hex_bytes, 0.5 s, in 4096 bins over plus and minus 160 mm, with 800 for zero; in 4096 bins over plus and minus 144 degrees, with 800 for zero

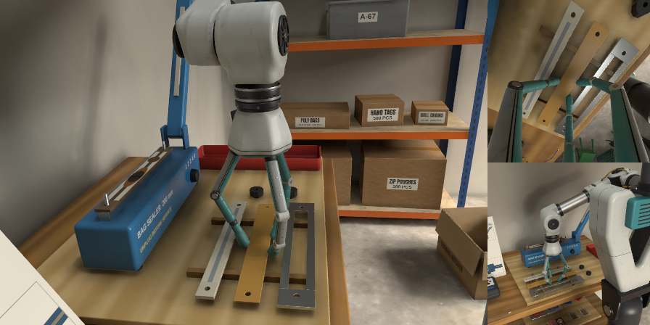R 13 322 498, 0 100 -1, 99 0 -16, 38, tips 0 -28 199, 20 13 199, -20 13 199. Base. Camera 349, -2 36 93, 100 6 0

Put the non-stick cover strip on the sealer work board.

7FF7FC804800800800B5A80075D81687C87281178F864817800800800
